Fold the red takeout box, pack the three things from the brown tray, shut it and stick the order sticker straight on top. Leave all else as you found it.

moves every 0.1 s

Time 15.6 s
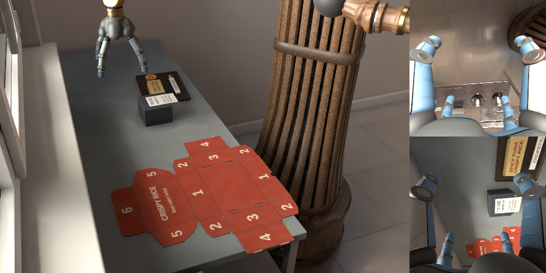C534 R421666627500600500587500450195t500390679i609500679m500609679r391500679e468582719 L672660494500600500413500550195t500610679i610500679m500390679r390500679e591586559

R502499500 L501500500
B501503498
B502509491
B505518482
B508528473
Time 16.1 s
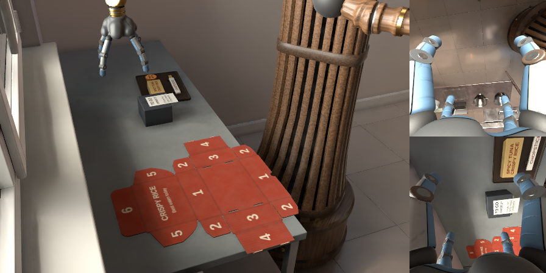C534 R423666629501600500585500448195t500390679i609500679m500609679r391500679e472582720 L670659490500600500415500552195t500610679i610500679m500390679r390500679e591586556

R503497499 B510536465
B512543458
B515550452
B517555447
B518559442
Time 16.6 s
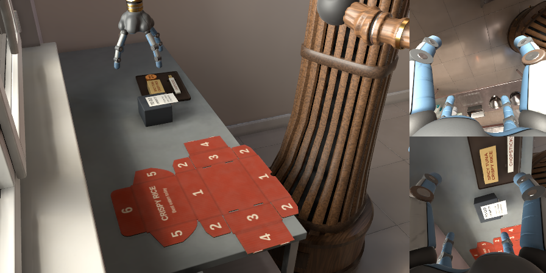C534 R437666641500600500575500434195t500390679i609500679m500609679r391500679e501582723 L657660462500600500425500566195t500610679i610500679m500390679r390500679e590586541

B519562439
B520564438
L502500500 B520564437
L502500500 B520563438
B519561440
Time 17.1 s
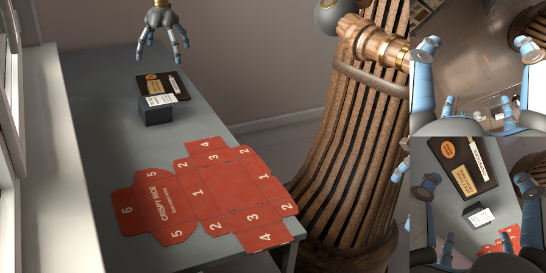C534 R461666655500600500555500417195t500390679i609500679m500609679r391500679e540582719 L627660425500600500445500583195t500610679i610500679m500390679r390500679e584586521

B518558443
B516553447
B514547453
B512541460
B510533468
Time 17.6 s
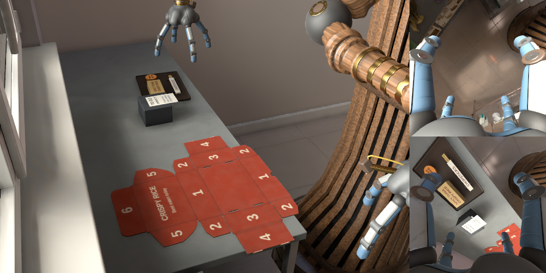C534 R480666661500600500539500408195t500390679i609500679m500609679r391500679e571582708 L600660404500600500461500592195t500610679i610500679m500390679r390500679e575586506

B507525476
B504516484
B502507492
hold
hold
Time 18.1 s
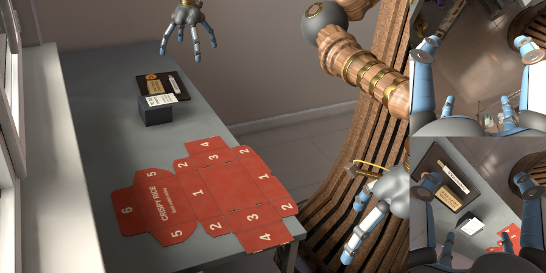C534 R484666662500600500535500406195t500390679i609500679m500609679r391500679e579582705 L594660401500600500465500594195t500610679i610500679m500390679r390500679e572586502

hold
hold
hold
hold
hold
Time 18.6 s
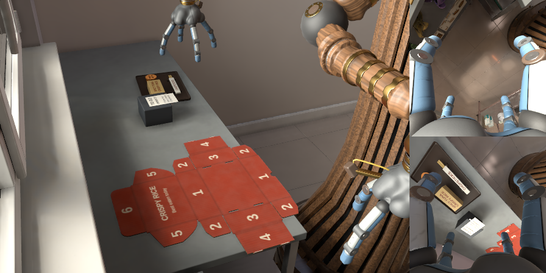C534 R484666662500600500535500406195t500390679i609500679m500609679r391500679e579582705 L594660401500600500465500594195t500610679i610500679m500390679r390500679e572586502

hold
hold
hold
R501498499
Re497503500 Le499503499
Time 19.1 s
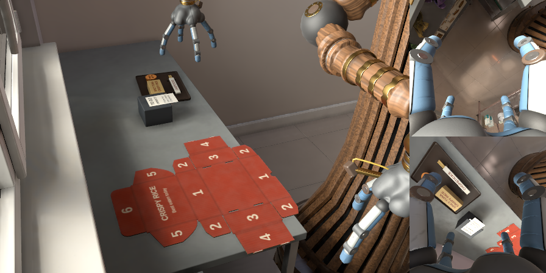C534 R484666663500600500535500406195t500390679i609500679m500609679r391500679e579582705 L594660401500600500465500594195t500610679i610500679m500390679r390500679e572586502

Re497505501 Le498505499
Re497506502 L502499499e497506499
Re497507502 Le496507499
R502498500e497509502 Le496509499
Re496509503 Le496510499
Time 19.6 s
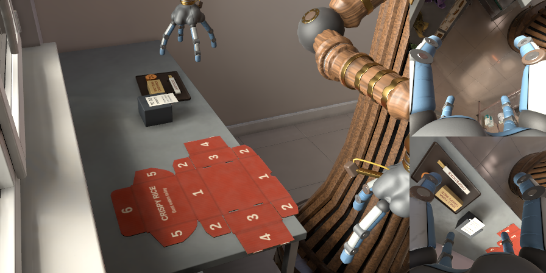C534 R484666663500600500535500406195t500390679i609500679m500609679r391500679e579586706 L594660401500600500465500594195t500610679i610500679m500390679r390500679e571590502

Re496510503 L501499499e496511498
Re495512503 Le495512498
Re495513503 Le494512498
Re495513503 Le495513498
Re495512503 Le495513498
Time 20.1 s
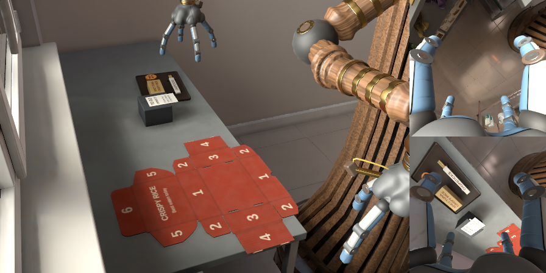C534 R484666663500600500535500406195t500390679i609500679m500609679r391500679e578592709 L594660401500600500465500594195t500610679i610500679m500390679r390500679e568597501

Re494512503 Le495513497
Re494512503 Le495513497
Re494512503 Le495513497
Re494512503 Le495512497
Re494512502 Le495512497
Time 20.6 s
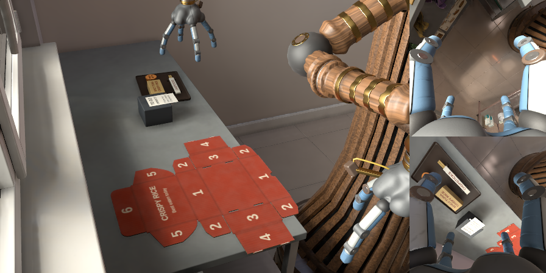C534 R484666663500600500535500406195t500390679i609500679m500609679r391500679e577599711 L594660401500600500465500594195t500610679i610500679m500390679r390500679e566604499

Re494512502 Le495512497
Re494512502 Le495512496
Re494512502 Le495512496
Re493511502 Le495512496
R501499499e494509502 Le496510497
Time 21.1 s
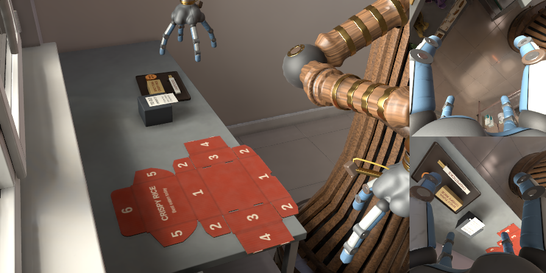C534 R484666663500600500535500406195t500390679i609500679m500609679r391500679e575606713 L594660401500600500465500594195t500610679i610500679m500390679r390500679e563611497

R501500499e495507501 L502501499e497508498
Re495506500 Le498506498
hold
Re496503500 Le499503500
L501501500
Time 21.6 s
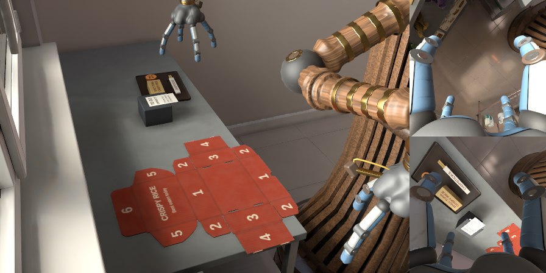C534 R484666663500600500535500406195t500390679i609500679m500609679r391500679e574609714 L594660401500600500465500594195t500610679i610500679m500390679r390500679e562614496

R502500499
hold
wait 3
L502500499
L502500498
L503500498500501499500
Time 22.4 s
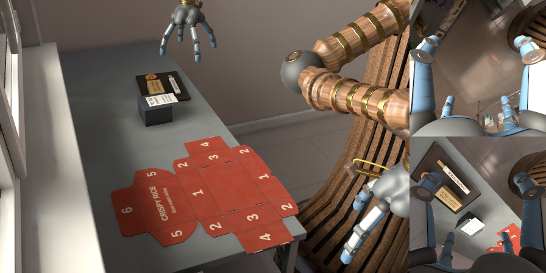C534 R484666662500600500535500406195t500390679i609500679m500609679r391500679e574609714 L594660401500600500465500594195t500610679i610500679m500390679r390500679e562614496

L504499497499502499500
L504499496499502499500
L505499496499502499500
L506500495499503499500e504508499
L507499494499503498500e506510498
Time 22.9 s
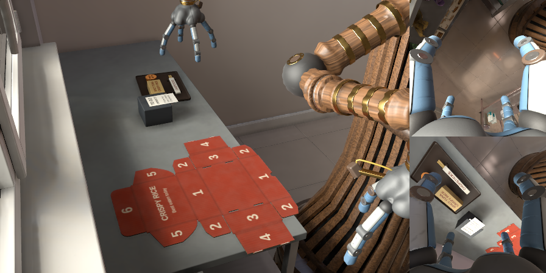C534 R484666662500600500535500406195t500390679i609500679m500609679r391500679e574609714 L596659399503600498469503595195t500610679i610500679m500390679r390500679e564616495

L507499494498503498500
L507499494498504498500
L508499493498505497500e507509497
L509498492498505497500e508510496
L509498492498505497500e508510496
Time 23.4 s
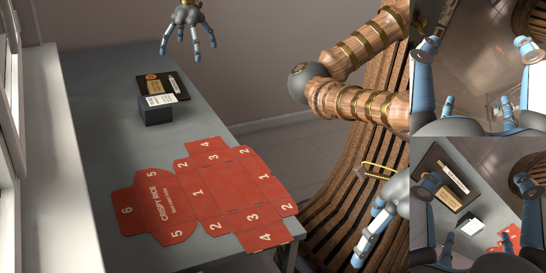C534 R484666662500600500535500406195t500390679i609500679m500609679r391500679e574609714 L600658395508600494477508597195t500610679i610500679m500390679r390500679e567621493

L509499492498505497500e508510497
L510498492498506496500e509511497
L511498492498507495500e510512497
L510498491498507495500e511512497
L511499491499507495500e512513496
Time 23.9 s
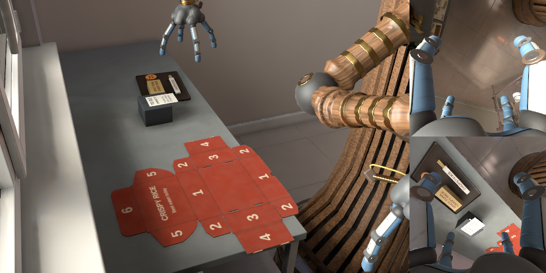C534 R484666662500600500535500406195t500390679i609500679m500609679r391500679e574609714 L605657391515598489490512599195t500610679i610500679m500390679r390500679e573627491

L511499491499508495500e513513496
L511500492498509495500e514514498
L511499492498509494500e515515498
L511499492499509493500e515515497
L511500492499509493500e516514497
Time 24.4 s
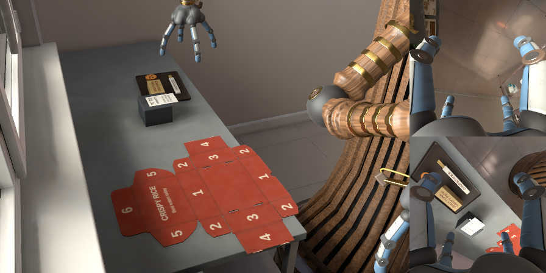C534 R484666662500600500535500406195t500390679i609500679m500609679r391500679e574609714 L610657386524596484508515599195t500610679i610500679m500390679r390500679e581635489

L511500492499510493500e517515498
L511500493500511492500e518515498
L510500494500511491500e519515498
L508500495500511491500e520516499
L507500496501511491500e521516499
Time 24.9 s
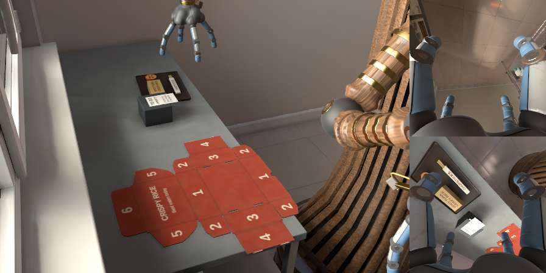C534 R484666662500600500535500406195t500390679i609500679m500609679r391500679e574609714 L615656382535591477531512594195t500610679i610500679m500390679r390500679e591644488

L505499496501512490500e522515500
L501499497500512489500e522514502
L497498499500512488500e522514504
L492496501499512488500e520513504
L485495503498511489500e518511505
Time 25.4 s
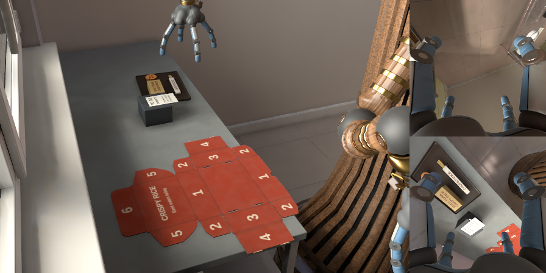C534 R484666662500600500535500406195t500390679i609500679m500609679r391500679e574609714 L615655381548581468553502585195t500610679i610500679m500390679r390500679e603652489

L479493505497510491500e515509505
L474491507496509493500e512507505
L470491508495509495500e510506504
L465491510495510498500e508505504
L461492512495511500500e507504504
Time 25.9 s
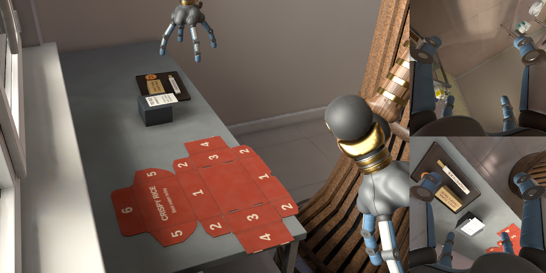C534 R484666662500600500535500406195t500390679i609500679m500609679r391500679e574609714 L601650385551572454567500574195t500610679i610500679m500390679r390500679e611656492

L458492515495511502500e506503503
L457493518496511503500e505503503
L456494521497512504500e504503503
L455496524497513504500e505503503
L455497528498513505500e505503504
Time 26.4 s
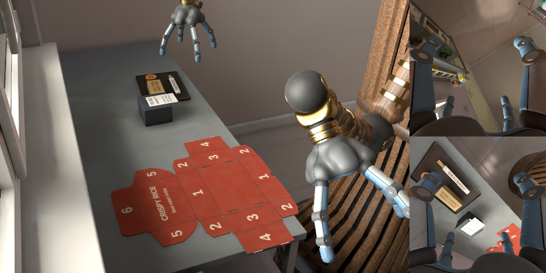C534 R484666662500600500535500406195t500390679i609500679m500609679r391500679e574609714 L573646396535569436583510555195t500610679i610500679m500390679r390500679e614658494

L456498533499513505500e505502504
L457500537499514505500e506503504
L459503540500514505500e506503504
L460505542501515504500e505503503
L461506543502516504500e505502502
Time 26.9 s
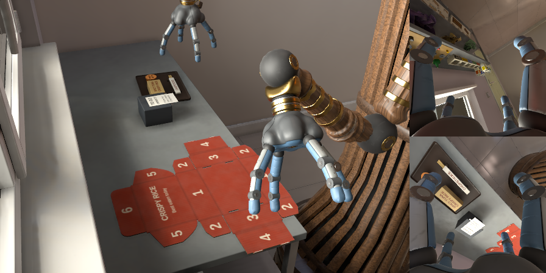C534 R484666663500600500535500406195t500390679i609500679m500609679r391500679e574609714 L547647418511570429593517531195t500610679i610500679m500390679r390500679e618660496

L462509542504517504500e505502500
L461513540506519504500e505501497
L460516535508521504500e504500494
L463517529510521504500e503499490
L467516523511521504500e503499488
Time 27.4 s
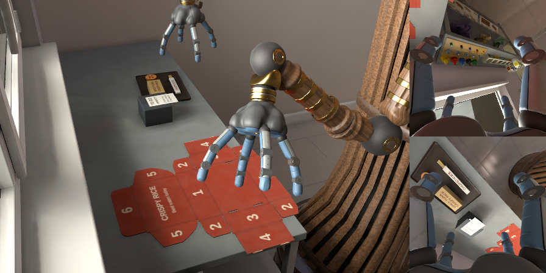C534 R484666662500600500535500406195t500390679i609500679m500609679r391500679e574609714 L524655439482577439598522499195t500610679i610500679m500390679r390500679e621661494

L472515518511520503500e503499487
L475513516510518503500e503498486
L478512516510517504500e504498485
L480511517511517505500e505499485
L483510518512517505500e506499485
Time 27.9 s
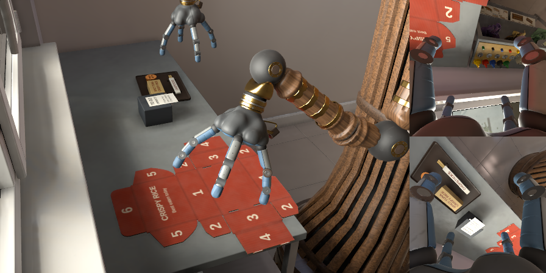C534 R484666662500600500535500406195t500390679i609500679m500609679r391500679e574609714 L509663451461585463591529471195t500610679i610500679m500390679r390500679e623660487

L486508518512516505500e506498485
L488507519512515505500e506498485
L490506520512515505500e507498485
L493505520512514505500e508498485
L496503520513513505500e509498486
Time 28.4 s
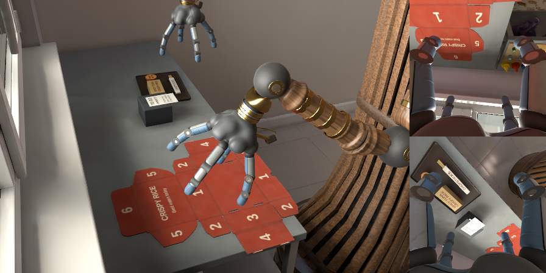C534 R484666662500600500535500406195t500390679i609500679m500609679r391500679e574609714 L502668465448585495578544455195t500610679i610500679m500390679r390500679e628660480

L498501521513513505500e509498486
L500500520514512505500e510498486
L502499519514511506500e511498486
L504496519514510506500e511498486
L506494518514510505500e511497487
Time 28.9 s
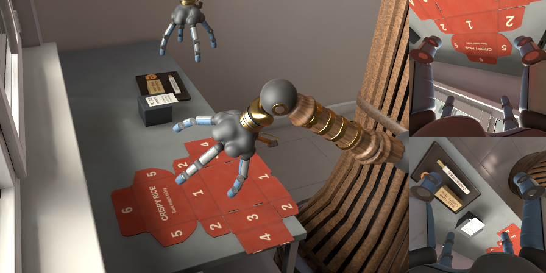C534 R484666662500600500535500406195t500390679i609500679m500609679r391500679e574609714 L501668479443578527562562453195t500610679i610500679m500390679r390500679e634659474

L507492517515509505500e511497486
L508490515515509506500e512497485
L509488514513509506500e512495483
L511486513511511506500e511492477
L513486510507513505500e509488470
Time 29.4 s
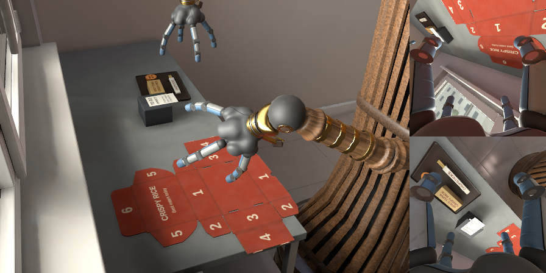C534 R484666662500600500535500406195t500390679i609500679m500609679r391500679e574609714 L505662490444562554547578460195t500610679i610500679m500390679r390500679e641658466

L513490507501513504500e506484465
L511494503496513503500e502481465
L510498500493512502500e498480467
L509500499491512502500e496479468
L509501499490511502500e494479470
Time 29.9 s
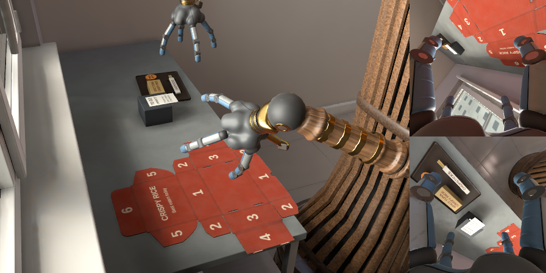C534 R484666662500600500535500406195t500390679i609500679m500609679r391500679e574609714 L511660493454564561532576444195t500610679i610500679m500390679r390500679e642648449

L509502497489511501500e493478472
L509503496489511500500e492478474
L509504496489510500500e492478475
L509504495489510500500e492478476
L509503494489510500500e492477478
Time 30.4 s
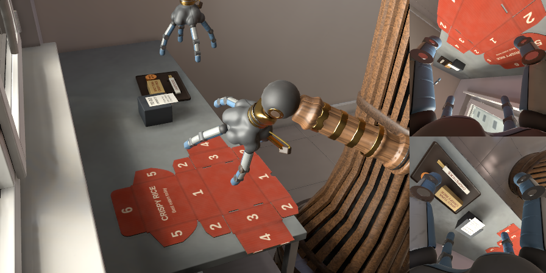C534 R484666662500600500535500406195t500390679i609500679m500609679r391500679e574609714 L516663491465577554518562424195t500610679i610500679m500390679r390500679e639637435

L509503493490510500500e492476479
L509504492490510500500e492477480
L510504491490509499500e492477482
L510503491491509499500e492477483
L510503490491509499500e492477484
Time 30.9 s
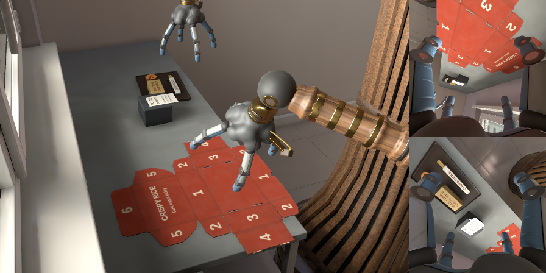C534 R484666662500600500535500406195t500390679i609500679m500609679r391500679e574609714 L521666487475586544503546411195t500610679i610500679m500390679r390500679e636624424

L509503489491508499500e492478485
L509503489492508499500e492478487
L510503489492508498500e492478488
L509502489492508498500e492479489
L509502489493507498500e492479489
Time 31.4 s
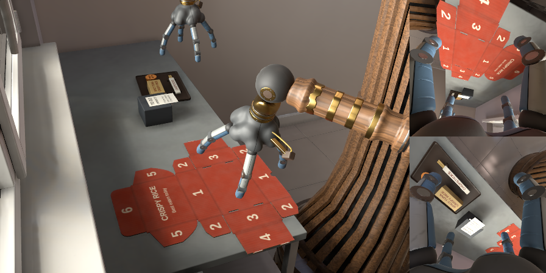C534 R484666662500600500535500406195t500390679i609500679m500609679r391500679e574609714 L525668480483593532489531406195t500610679i610500679m500390679r390500679e633612417

L509502488493507498500e493479490
L509501488493507499500e493479491
L508500488493506499500e494481492
L508500488494506498500e493482493
L508500488494506498500e493482494
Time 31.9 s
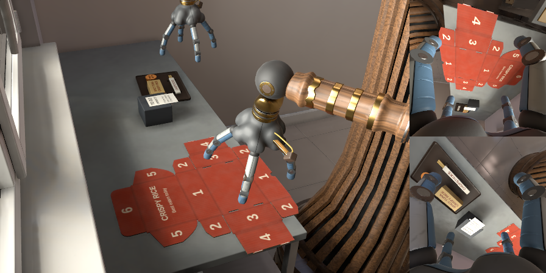C534 R484666662500600500535500406195t500390679i609500679m500609679r391500679e574609714 L530669473490597522478519404195t500610679i610500679m500390679r390500679e631601412

L507500488494505498500e494483494
L508500489495505498500e494484495
L507499490495505498500e494484495
L506499490495504499500e494485496
L507500490495504499500e495487497
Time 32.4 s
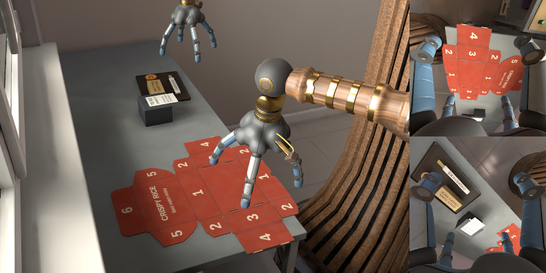C534 R484666662500600500535500406195t500390679i609500679m500609679r391500679e574609714 L533669467494599512469510405195t500610679i610500679m500390679r390500679e629592409

L506499490496504498500e495487497
L506498491496503498500e496488497
L505499491496503499500e496490498
L505499492497503499500e496490498
L505498492497502499500e496489498
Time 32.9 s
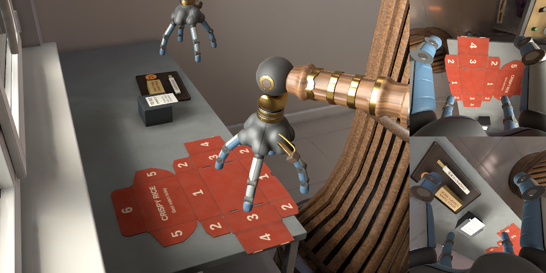C534 R484666662500600500535500406195t500390679i609500679m500609679r391500679e574609714 L536669462497600505463504407195t500610679i610500679m500390679r390500679e628586407

L504498493498502499500
L504499494498502499500
L504499495498502499500
L503499496498502499500
L503499496e495493500
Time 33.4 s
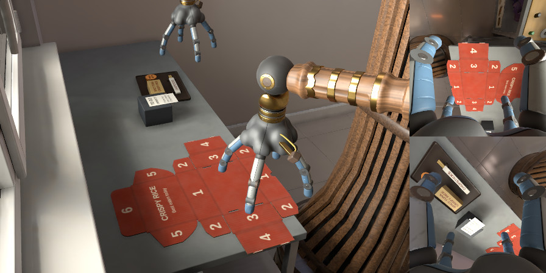C534 R484666662500600500535500406195t500390679i609500679m500609679r391500679e574609714 L537669459499600502460501408195t500610679i610500679m500390679r390500679e627582406

L503499497499501500500
L502499498
hold
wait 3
L502499499
L503499499
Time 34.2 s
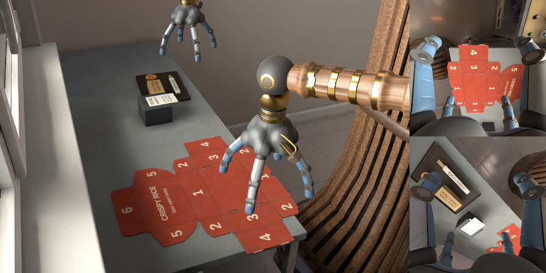C534 R484666662500600500535500406195t500390679i609500679m500609679r391500679e574609714 L538669458500600500459500409195t500610679i610500679m500390679r390500679e627581406

hold
hold
hold
Lt500495503i497500501m500503501r503500501
Lt500463511i482499507m500518507r518499507
Lt500425510i454497512m499546512r546498512
